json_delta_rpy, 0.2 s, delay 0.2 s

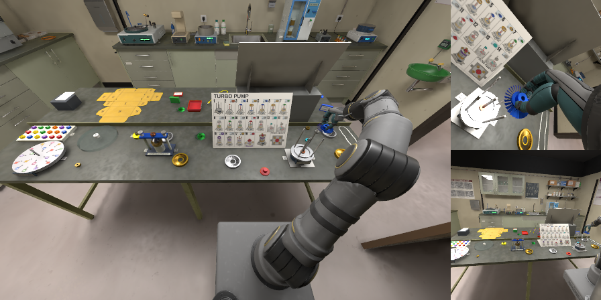R 523 -284 253, 5 0 -100, 100 0 5, 16, tips 13 25 104, 17 53 105, 3 54 104. Base. Head 0 50. Camera 17 158 688, 64 0 -77, 0 -100 0

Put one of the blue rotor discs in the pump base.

{"arm": {"position": {"x": 2.0, "y": 5.2, "z": -18.9}, "grip": 0.02}}
